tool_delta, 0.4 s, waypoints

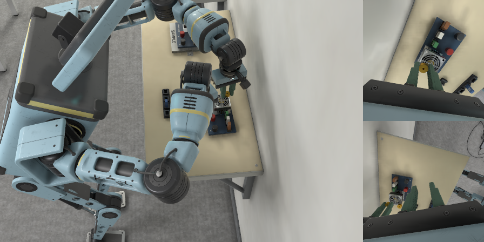R 23 1089 772, 1 100 0, -86 1 -51, 29. L 131 1181 945, 0 100 1, -94 0 -34, 21. Base. Camera 1272, -2 82 57, 100 3 0

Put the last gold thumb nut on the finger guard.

R500500500500500500500 L508501500500500500481 B500500500
